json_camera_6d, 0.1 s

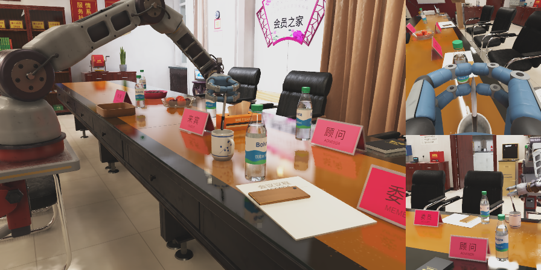R 76 -130 1091, 17 49 -86, -98 4 -17, 0, tips 18 -8 130, 18 5 130, -18 11 130, -18 -12 130. Camera 373, -1 -97 -24
{"arm": {"position": [0.076, -0.130, 1.091], "rotation": [0.045, -0.872, -0.487, -0.985, 0.044, -0.169], "gripper": 0.000, "thumb": [0.018, -0.008, 0.130], "index": [0.018, 0.005, 0.130], "middle": [-0.018, 0.011, 0.130], "ring": [-0.018, -0.012, 0.130]}}

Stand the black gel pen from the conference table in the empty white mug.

{"arm": {"position": [0.077, -0.093, 1.103], "rotation": [0.036, -0.881, -0.472, -0.985, 0.049, -0.167], "gripper": 0.000, "thumb": [0.018, -0.006, 0.129], "index": [0.018, 0.002, 0.129], "middle": [-0.018, 0.008, 0.129], "ring": [-0.018, -0.008, 0.128]}}
